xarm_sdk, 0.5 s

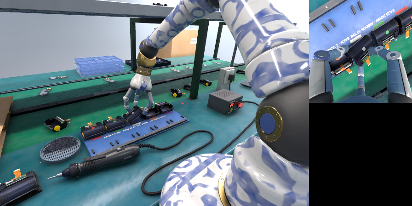R 570 -53 63, 0 27 -96, 88 46 13, 59, tips 0 -41 146, 27 16 145, -35 21 147. Base. Camera 41 283 399, 69 -57 -44, -63 -78 3
arm.set_servo_cartesian([570.3, -52.9, 63.1, 172.5, -13.9, 119.4])
arm.set_gripper_position(355)
arm.move_thumb(0.0, -41.1, 146.4)
arm.move_index(26.7, 15.6, 145.1)
arm.move_middle(-34.9, 21.5, 146.5)
base.move(0.0, 0.0, 0.0)

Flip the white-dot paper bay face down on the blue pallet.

arm.set_servo_cartesian([570.6, -56.9, 50.0, 165.2, -24.2, 121.8])
arm.set_gripper_position(265)
arm.move_thumb(0.0, -35.0, 145.3)
arm.move_index(26.6, 15.6, 145.1)
arm.move_middle(-29.0, 14.3, 145.1)
base.move(0.1, 0.0, 0.0)
